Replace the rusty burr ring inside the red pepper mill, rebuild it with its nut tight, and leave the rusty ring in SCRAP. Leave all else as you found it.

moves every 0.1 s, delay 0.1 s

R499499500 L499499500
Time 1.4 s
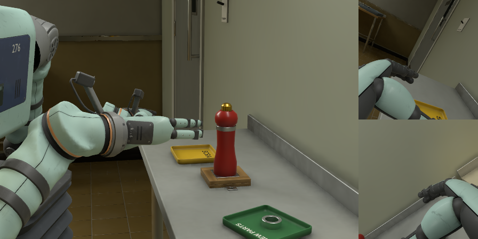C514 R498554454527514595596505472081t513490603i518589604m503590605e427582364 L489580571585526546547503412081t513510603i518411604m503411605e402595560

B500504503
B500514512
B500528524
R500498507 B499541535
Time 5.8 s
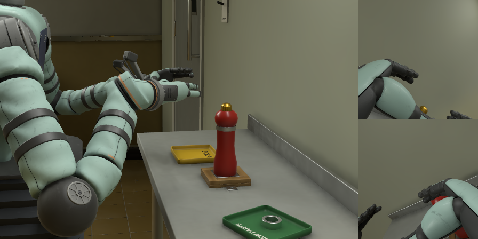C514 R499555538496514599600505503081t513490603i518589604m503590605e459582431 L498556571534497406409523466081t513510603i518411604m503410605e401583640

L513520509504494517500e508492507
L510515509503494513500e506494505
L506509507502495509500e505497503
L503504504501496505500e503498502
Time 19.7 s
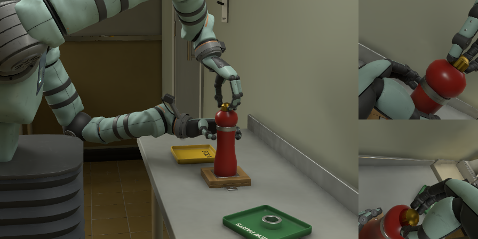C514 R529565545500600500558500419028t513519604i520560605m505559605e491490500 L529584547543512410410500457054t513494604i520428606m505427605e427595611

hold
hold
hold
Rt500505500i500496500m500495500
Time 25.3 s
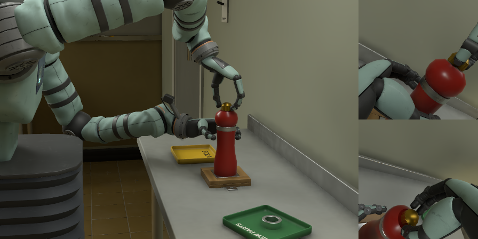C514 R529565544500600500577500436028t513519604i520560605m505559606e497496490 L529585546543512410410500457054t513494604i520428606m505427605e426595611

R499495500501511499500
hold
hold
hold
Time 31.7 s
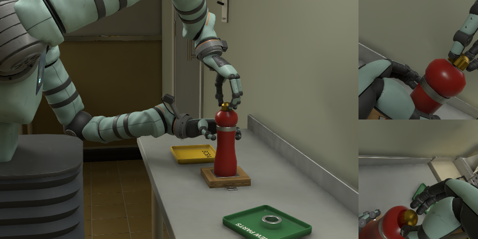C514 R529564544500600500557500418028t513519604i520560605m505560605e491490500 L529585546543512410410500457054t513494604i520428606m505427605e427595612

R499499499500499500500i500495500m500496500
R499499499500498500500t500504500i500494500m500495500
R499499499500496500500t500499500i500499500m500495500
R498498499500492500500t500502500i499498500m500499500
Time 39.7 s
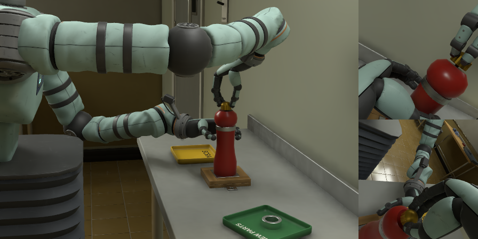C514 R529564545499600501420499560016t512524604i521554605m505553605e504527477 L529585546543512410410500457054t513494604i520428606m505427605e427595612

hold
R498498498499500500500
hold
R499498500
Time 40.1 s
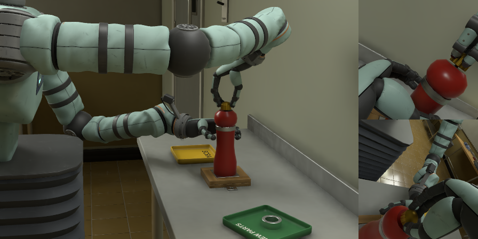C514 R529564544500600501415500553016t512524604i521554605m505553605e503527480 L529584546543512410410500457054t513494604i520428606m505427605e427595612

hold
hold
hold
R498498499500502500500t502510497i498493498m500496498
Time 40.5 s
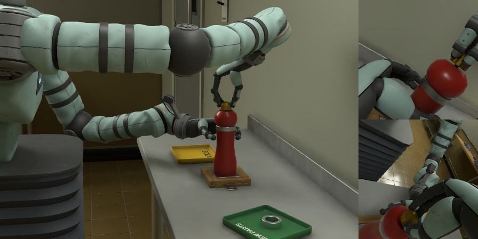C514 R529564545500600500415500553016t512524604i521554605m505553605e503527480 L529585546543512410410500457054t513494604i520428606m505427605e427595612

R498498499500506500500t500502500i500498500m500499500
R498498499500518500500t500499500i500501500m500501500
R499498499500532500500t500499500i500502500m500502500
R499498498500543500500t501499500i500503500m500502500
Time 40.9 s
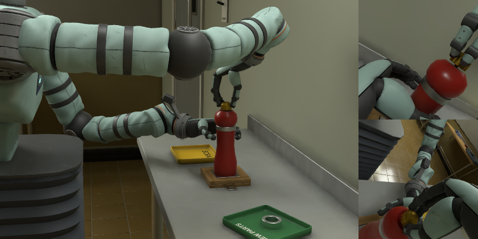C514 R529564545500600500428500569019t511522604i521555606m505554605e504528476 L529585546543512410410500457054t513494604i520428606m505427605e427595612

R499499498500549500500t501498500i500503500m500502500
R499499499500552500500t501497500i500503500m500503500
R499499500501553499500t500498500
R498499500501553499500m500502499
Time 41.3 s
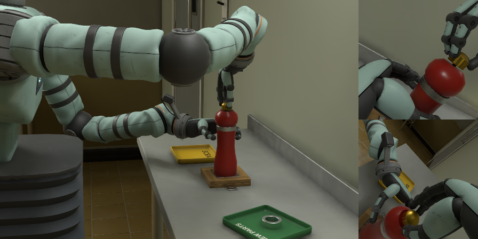C514 R529564544500600499494501600025t512520604i521558606m505558605e502528458 L529584546543512410410500457054t513494604i520428606m505427605e427595612

R498498500501553500500i500501500e497479490
R498498500501552500500t501500500m500501500
R499498501501552500500
R499499501501553500500
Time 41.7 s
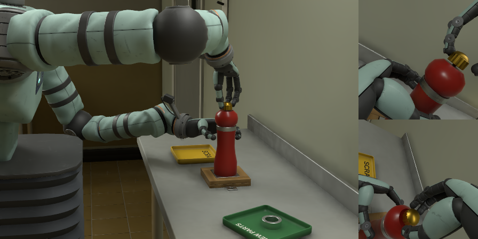C514 R529564544500600499568501574027t512520604i521559606m505559605e501518453 L529584546543512410410500457054t513494604i520428606m505427605e427595612

R499499501500553500500
R500498500500553500500i499500500
R500498500499553500500
R499498500499554500500t500499500
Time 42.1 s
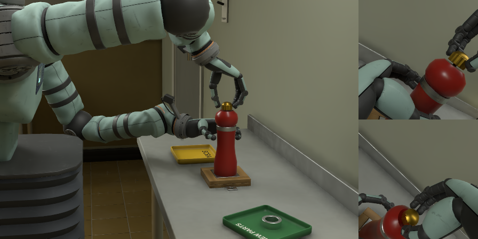C514 R529564544499600501600501502027t513520604i520560606m505559605e502508467 L529585546543512410410500457054t513494604i520428606m505427605e427595612

R498498500499554500500
R498498500499553500500e482473557 Le501500500
R497499500499549500500e471465560
R498497500500531500500e476475543
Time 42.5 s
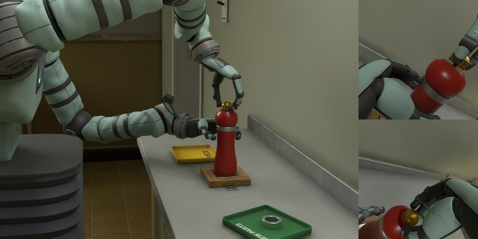C514 R529565544500600500571500430028t513519604i520560606m505559605e497496490 L529585546543512410410500457054t513494604i520428606m505427605e427595612

hold
hold
R500499497500500500500
hold
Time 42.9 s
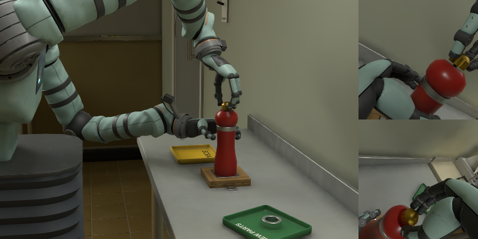C514 R529564545500600500557500418028t513519604i520560606m505559605e491489500 L529584546543512410410500457054t513494604i520428606m505427605e427595612

R499498500t500502500i500496500m500497500
Rt500505500i500494500m500495500
R498498500500499500500i500494500m500495500
Rt500504500i500494499m500495500
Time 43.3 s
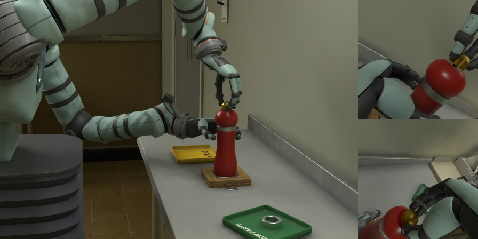C514 R529564545500600500557500418022t513522604i520556606m505556605e491489501 L529584546543512410410500457054t513494604i520428606m505427605e427595612

R499499498500498500500t500499500i500497499m500499500
R499499499500496500500t500506499i499495499m500498499
R499498500500492500500t501513497i499493498m500496498
R499498499500479500500t501517495i499491497m500494497
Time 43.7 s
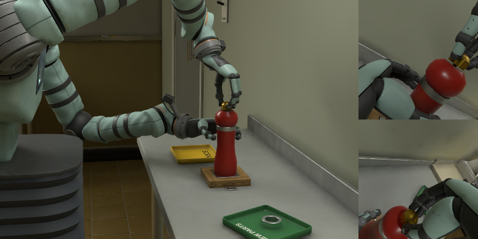C514 R529564545500600500561500421019t513522604i520554606m505554605e491489500 L529585546543512410410500457054t513494604i520428606m505427605e427595612

R499498499500465500500
R499498499500456500500t501514496m500493498
R499497498501451500500t501515495i498489497
R499497498501449500500
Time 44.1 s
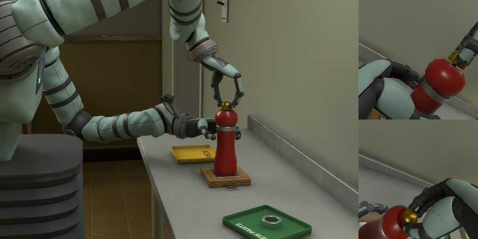C514 R529564545500600500594500466017t513524604i521554605m506553605e495490488 L529584546543512410410500457054t513494604i520428606m505427605e427595612

R499498499500449500500t501516495
R499498499500449500500
R499498499501448500500
R499498500501448501500
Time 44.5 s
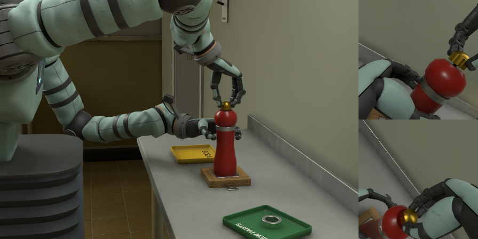C514 R529564544500600499591500542017t513524604i520554606m506553605e500499465 L529585546543512410410500457054t513494604i520428606m505427605e427595612

R499498499500449501500
R499498500501449500500
R500498500501449501500
R500498500501449501500
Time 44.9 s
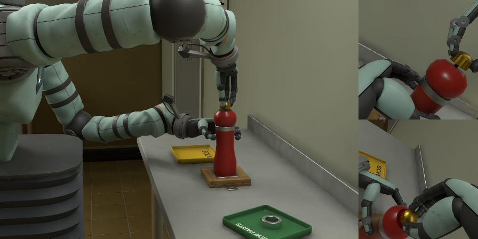C514 R529564544501600499534501594017t513524604i520554606m506553605e500509453 L529584546543512410410500457054t513494604i520428606m505427605e427595612

R499499500501448501500
R499499500500448500500
R498499501500448500500
R498498501500448500500e504514552
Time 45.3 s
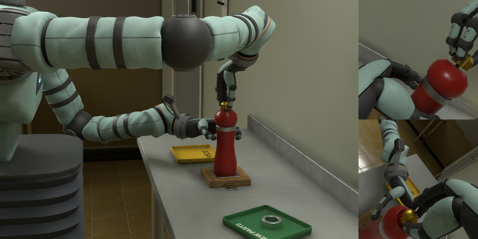C514 R529564544500600500457500590017t513524604i520554606m506553605e503522461 L529585546543512410410500457054t513494604i520428606m505427605e427595612

R498498501500452500500e500515555
R498498500500470499500
R498497499e499504515
R498496498t501513496i499491497m499495498e500503507
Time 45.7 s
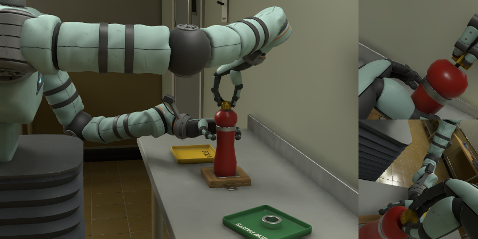C514 R529563545500600501415499553017t513524604i520554606m506553605e503527479 L529585547543512410410500457054t513494604i520428606m505427605e427595612

R498497498499500500500t501511497i499492498m500496498
hold
hold
R499493500 Lt500497500i500501500m500503500
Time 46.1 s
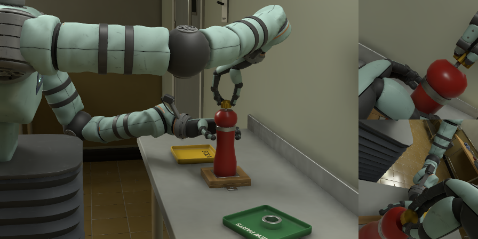C514 R529563544500600500415500553017t513523604i521554606m506553605e503528481 L529585546543512410410500457054t513494604i520428606m505427605e427595612

R499487499500502500500 Lt500494500i500504500m500505500
R498485498500508500500
R497485498500514500500 Lt500495500i500504500m500505500
R494489494500517500500 Lt500496500i500504500m500505500
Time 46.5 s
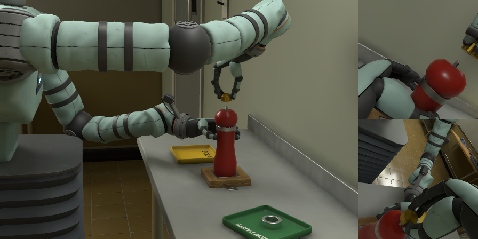C514 R529558544500600500420500560017t513523604i521554606m506553605e503526479 L529584546543512410410500457045t513489604i520431606m505432605e427595612

R491494488500518500500 Lt500496500i500505500m500505500
R488499484500518500500t502512497 Lt500501500i500505500m500505500
R487501482500518500500t502514496i498491497m499495498 Li500506500m500499500
R486501481501518500500t502516495i498490497 Lt500497500i500502500m500501500
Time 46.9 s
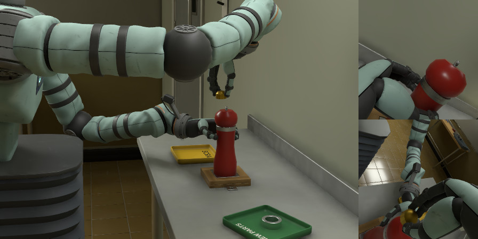C514 R525557539501600500440501580017t513523604i521554606m506553605e503527465 L529585546543512410410500457040t513489605i520436606m505436605e427595612

R485502481501518500500t502517495m499494498 L499497500t501488499i500503499m500503499
R485503481500518501500 L499491500t501482497i500506498m500507498
R486503482500518501500 L499483500t501482497i499507498m500507498
R487504484500517501500 L499474500i499509499m500509498
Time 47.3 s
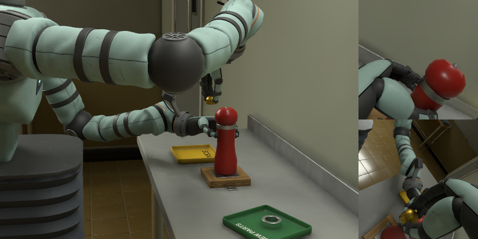C514 R519558531500600500464500593017t513524604i520554606m505553605e499529448 L529582546543512410410500457038t512486604i520436605m505436605e427595612

R488506485500517501500 L499465500i499509499
R489507487500517500500 L499459500t503483497
R490509489500518500500 L499456500
R492511490500518501500 L499454500
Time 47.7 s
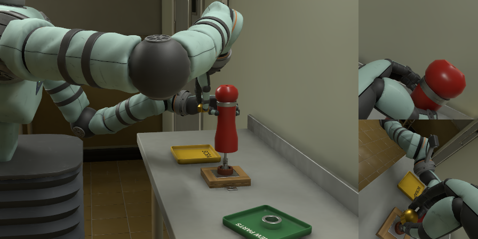C514 R515562524500600500491500600017t513524604i520554606m505553605e494529435 L529567546543512410410500457037t512486605i520436605m505437605e432593613

R493513491500517500500 L499454500e524486505
R494515493500517500500 L499455500
R495516496500518500500 L498457500
R496517497500518500500 L498464500
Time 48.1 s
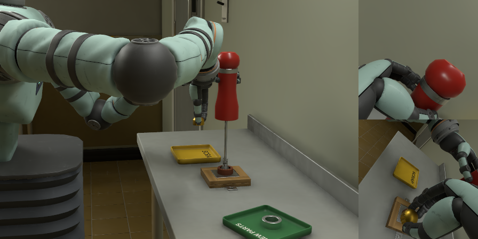C514 R512569521500600500518500598017t513524604i520554606m505553605e489529428 L529548546543512410410500457037t513486605i520436605m505437605e442587614

R497519498500518500500t501514496m500496499 L499473500
R498521500499518500500t501513496i498491497 L499484500
R499521501500517500500t501511497i499492497m500497499
R499521501500517500500i499491497
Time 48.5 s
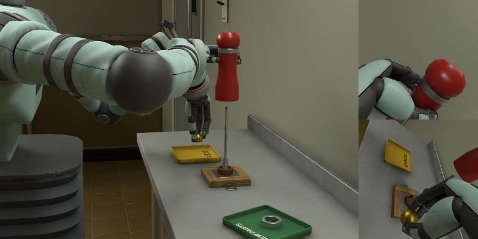C514 R512578520500600500545500590017t513524604i520554606m505553605e488532427 L529539546543512410410500457037t513486605i520436605m505437605e449583614

R498521500500518500500i499492498
R498521500500518500500
R499522500500518500500t501512496i498491497m500496498
R499522501500518500500
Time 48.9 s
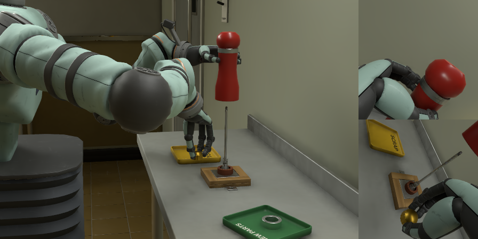C514 R512588520499600500567500574017t513524604i520554606m505553605e487540428 L529539546543512410410500457037t513486605i520436605m505437605e449583614

R499521501500518499500t501514496i498490497m500495498
R498521500500518499500t501516495
R498521500500518500500i499490497
R499520501500516500500
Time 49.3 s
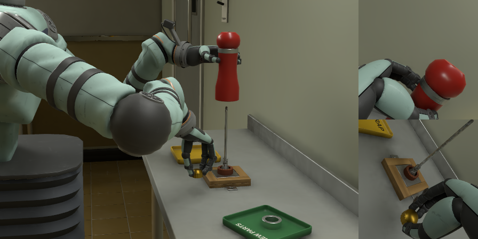C514 R512599520500600501585500553017t513524604i520554606m505553605e487549432 L529539546543512410410500457037t513486605i520436605m505437605e449583614

R499519501499513500500t501514496
R498516500499508500500t501511498i498492498m500497499e499511507
R499512500
R499506500t501512497
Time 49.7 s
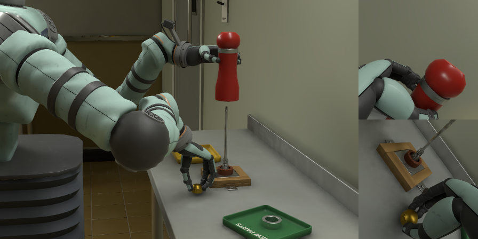C514 R512607520499600500592500538017t512523604i520554606m505553605e486557436 L529539546543512410410500457037t513486605i520436605m505437605e448583614

hold
hold
Rt501506499i500496499m500498500 L496498509500498500500
Rt500499500i500499500m500499500 L493498519500496500500
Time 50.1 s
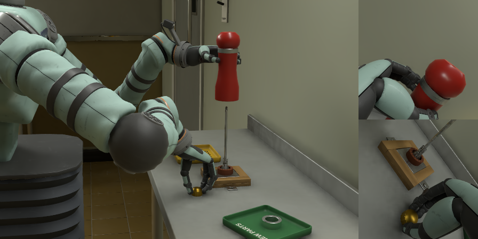C514 R512608520500600500592500538017t512523604i520554606m505553605e486558436 L529539546543512411410500457037t513486605i520436605m505437605e448583614

Ri500501500m500501500 L490498530500494500500e486502518
Rt500499500i500502500m500502500 L488498539500494500500
Rt500499500i500503500m500503500 L486498544500495500500
R499498500t500498500i500503500m500503500 L486498546500495500500
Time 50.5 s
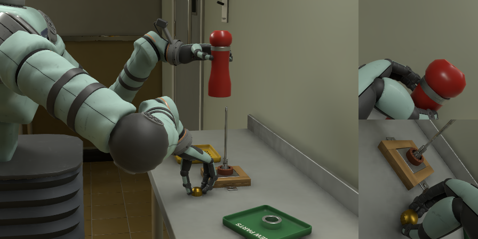C514 R512608520500600500592500538021t512521605i520556606m505554605e486558436 L525539561550512415414500449037t513486605i520436605m505437605e442584621

R499497500t500492500i500509500m500508500 L486498546500494500500
R499495500t500488500i500513499m500513500 L486498546500494499500
R499486500t500488500i500513499m500514500 L486498546500494499500
R500477500 L486498547500494500500e467490527
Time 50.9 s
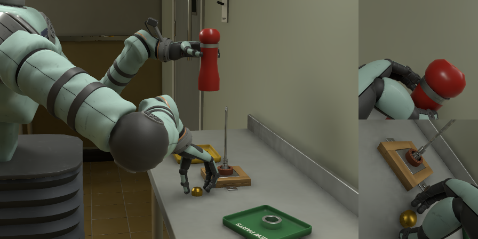C514 R512607520499600500592500538040t512513605i520566606m505565606e486557436 L519539582558512419419500442037t513486605i520436605m505437605e429583633

R503476503503502500500i500503500 L486498547500494500500
R507479507506504501500 L486498546500494500500
R512484510510506502500 L486498546500494500500
R515488512513508503500 L486498546500494500500
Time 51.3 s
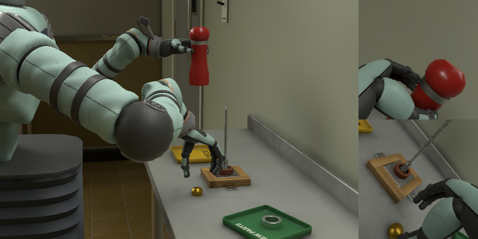C514 R514598523499600506594499535052t512507605i520572605m505571605e488553436 L513539603564512425424500435037t513486605i520436605m505437605e414578644

R516490513514510503500 L486498544500494500500
R517491514515510503500 L488498541500494499500
R518491514515509503500 L490498531500494499500
R517492514515509503500 L493498520500495500500
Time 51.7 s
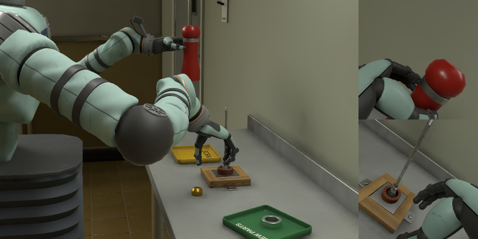C514 R522594530496596528598499520052t512507605i520571605m505572605e488555438 L508539622571512430430500429037t513486605i520436605m505437605e399572649

R517492514515510502500 L496499510500497500500
R516492513514509502500
R509494507508505501500 L499498499500499500500
R502497501
